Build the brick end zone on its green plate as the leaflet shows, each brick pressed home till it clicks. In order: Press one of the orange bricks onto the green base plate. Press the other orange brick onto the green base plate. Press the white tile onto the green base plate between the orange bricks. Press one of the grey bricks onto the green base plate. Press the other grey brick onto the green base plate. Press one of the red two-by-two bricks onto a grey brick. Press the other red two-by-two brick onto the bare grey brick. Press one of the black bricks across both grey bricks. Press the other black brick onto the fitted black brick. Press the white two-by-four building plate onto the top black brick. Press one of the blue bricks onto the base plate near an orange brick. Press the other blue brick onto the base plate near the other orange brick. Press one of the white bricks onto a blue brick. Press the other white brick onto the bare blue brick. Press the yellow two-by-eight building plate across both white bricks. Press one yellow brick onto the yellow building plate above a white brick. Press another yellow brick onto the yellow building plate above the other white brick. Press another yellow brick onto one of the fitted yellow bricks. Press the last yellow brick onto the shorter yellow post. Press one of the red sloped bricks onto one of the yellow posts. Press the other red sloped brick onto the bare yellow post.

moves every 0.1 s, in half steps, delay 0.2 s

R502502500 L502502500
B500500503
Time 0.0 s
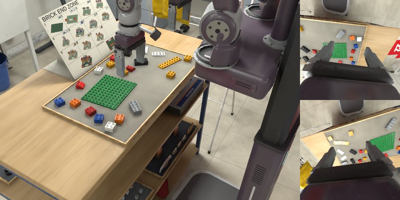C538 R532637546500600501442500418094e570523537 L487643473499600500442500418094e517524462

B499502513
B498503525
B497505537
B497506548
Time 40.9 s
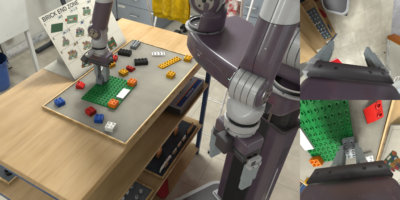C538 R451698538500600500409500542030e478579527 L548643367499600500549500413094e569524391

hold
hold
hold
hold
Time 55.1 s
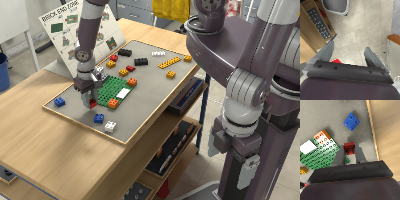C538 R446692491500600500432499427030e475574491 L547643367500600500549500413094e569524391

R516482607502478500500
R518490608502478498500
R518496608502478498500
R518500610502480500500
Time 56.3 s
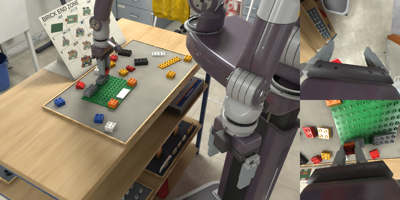C538 R454691541500600500457500409030e481572529 L547642368499600499549500413094e570524391

R502504500
R500506500
R498510502
R496512502
R498512502
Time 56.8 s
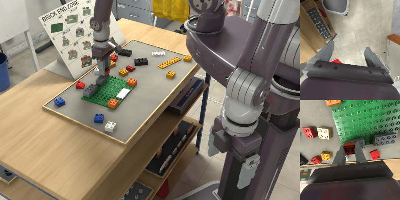C538 R454691541500600500457500409030e480572529 L547643368500600499549500413094e570524391

R500514500
R502516500
R502520500
hold
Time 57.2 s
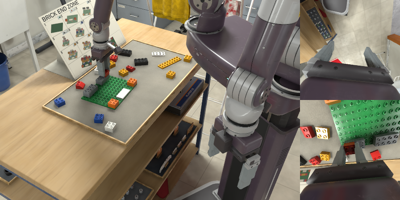C538 R453693541500600500458500409030e480574529 L547643368499600499549500413094e569524391

hold
R502510500
R502504500
R502502500
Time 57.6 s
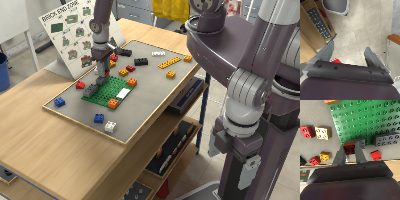C538 R453693541500600500458500409030e480575529 L547643367499600500549500413094e569524391

hold
hold
R502502500500500502516
hold
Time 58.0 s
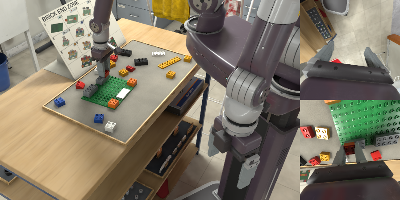C538 R453693541500600500458500409030e480574529 L547643368500600499549500413094e570524391

hold
hold
hold
hold
R500474502500502500500
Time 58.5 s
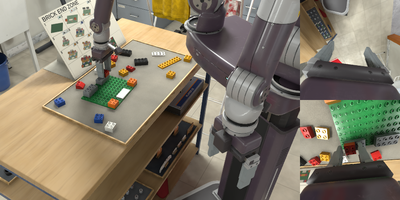C538 R453693541500600500458500409046e480574529 L547642368500600499549500413094e570524391

R501448512500508500497
R507452543500532500500
R513470569500556498500
R513484577500568498500
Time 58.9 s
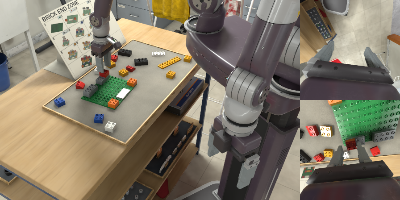C538 R453686544499600500452500412043e482569529 L547643368500600499549500413094e570524391

R511496573500572500500
R511504565500572500500
R512506563500570500500
R511510565502570500500
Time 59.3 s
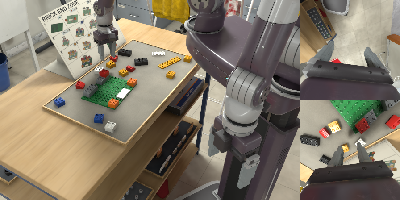C538 R456683560500600500415500448043e486568538 L547642368499600499549500413094e570524391

R511516567502570500500
R511522567500564500500
R509528565500554500500
R509536545502534500500
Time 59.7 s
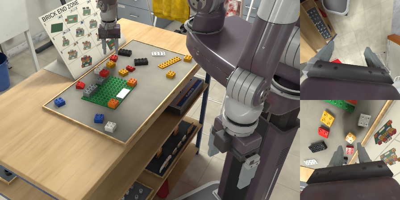C538 R458686574500600499400500499043e490573547 L547642368499600499549500413094e570524391

R504538522502516500500
R502526506
hold
hold
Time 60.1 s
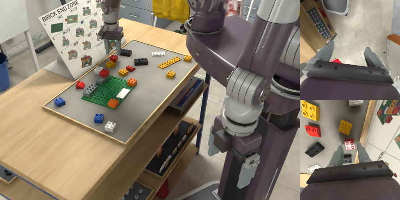C538 R460693583500600499402500522043e492583552 L547642368499600499549500413094e570524391

hold
R502512500
R502522498
R500524498
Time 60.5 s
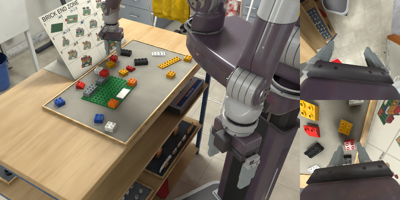C538 R460694583500600500402500521043e492584552 L547642368499600499549500413094e570524391

R500524498500500500497
R500518500
R502510500
R502504500502500500497
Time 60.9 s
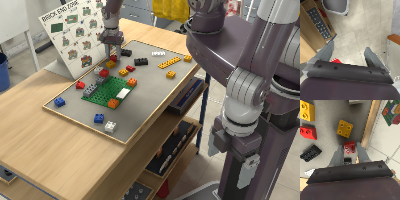C538 R460699583500600499402500521040e491589552 L547642368499600499549500413094e570524391

R502502498
R500500498500500500497
hold
R500500500500500502497
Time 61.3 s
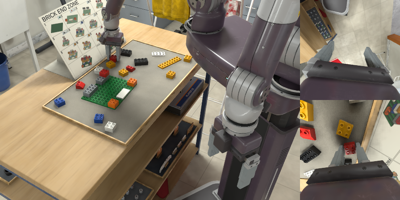C538 R460700583500600500402500521034e491590552 L547642368500600499549500413094e570524391

hold
R502500500500500500497
hold
R500496498500500500490
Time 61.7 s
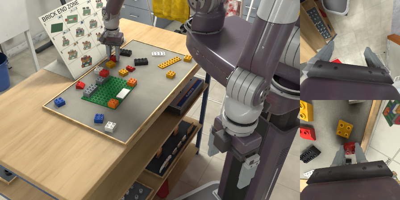C538 R460699583500600500402500521031e491589552 L547642368500600499549500413094e570524391

R500472498500500500490
R499446492500496500490
R489440457500482500500
R480448416500466498500
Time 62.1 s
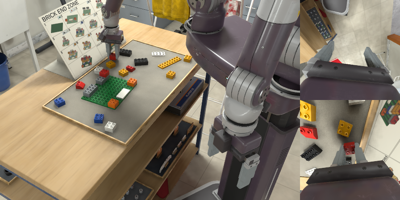C538 R459695583500600500402500521030e491587552 L547642368500600499549500413094e570524391

R472464392500448498500
R468480381498436500500
R468490381498430500500
R468496383498426500500
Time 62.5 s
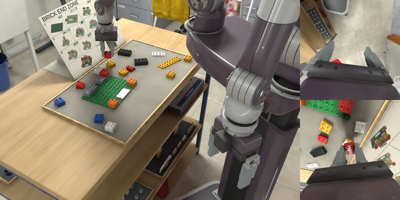C538 R454685564500600501400500490030e487573543 L547643368500600499549500413094e570524391

R468500381498424500500
R470504380498424500500
R470510380498428500500
R470514384498436500500
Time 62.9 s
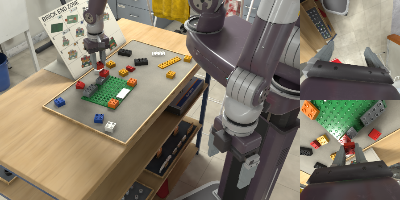C538 R447684539500600501421500439030e481568527 L547642368500600499549500413094e569524391

R475520404498452500500
R481524428498468500500
R489524457498482502500
R497522480
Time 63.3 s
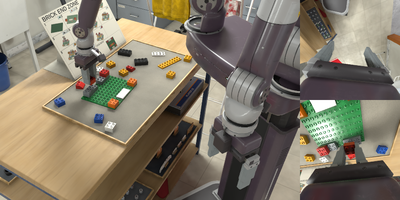C538 R441688515500600501455501411030e475571509 L547643368500600499549500413094e570524391

R500514494
hold
hold
hold
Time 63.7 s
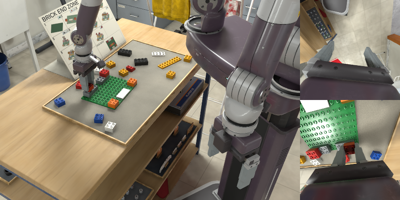C538 R440691512500600500457500410030e474574508 L547643368500600499549500413094e570524391

R500504500
R500508500
R498510500
R496510502
R498512502
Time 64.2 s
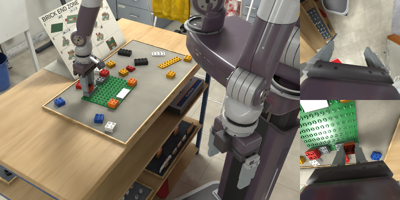C538 R440692512500600500457500410030e474575508 L547643368500600499549500413094e570524391

R500514500
R502518500
R502522500
R502518500
